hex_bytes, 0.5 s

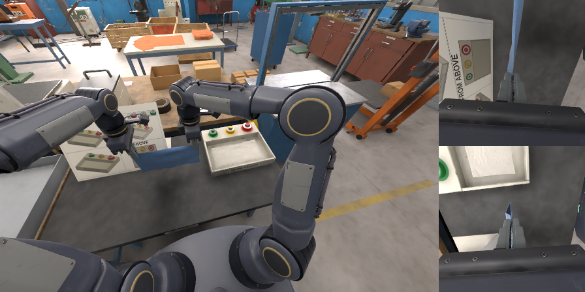R -96 439 384, 0 100 0, 23 0 -97, 2. L -315 438 334, 0 100 0, 23 0 -97, 2. Base. Camera 1426, 0 76 65, 100 0 0

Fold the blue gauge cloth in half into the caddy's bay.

D8761C7FD80B8097E1FFFD8D641803800800800FFF800800800
